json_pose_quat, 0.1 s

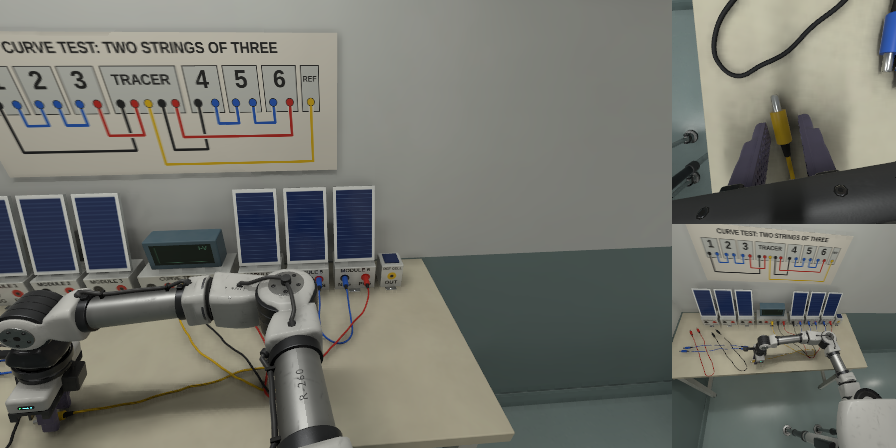R 545 490 15, -7 25 -96, 96 26 0, 29. Base. Head 0 30. Camera 261 0 562, 87 0 -50, 0 -100 0
{"arm": {"position": [0.545, 0.490, 0.015], "rotation": [0.107, -0.601, -0.788, -0.079], "gripper": 0.029}, "base": [0.000, 0.000, 0.000], "head": [0.000, 0.522]}

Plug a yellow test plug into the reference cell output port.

{"arm": {"gripper": 0.000}, "head": [0.002, 0.524]}
